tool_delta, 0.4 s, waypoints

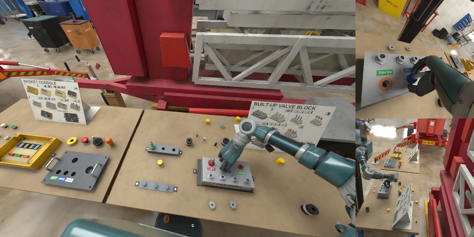R 247 611 220, -3 100 -2, -70 -4 -72, 37, tips 14 21 124, 24 73 126, 7 73 126, -10 41 61, -22 40 57. Base. Camera 698, 0 76 65, 100 0 0

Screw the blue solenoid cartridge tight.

R501501500501505399494t501504501i500495500m500495500r500500505l501499503 B500500500
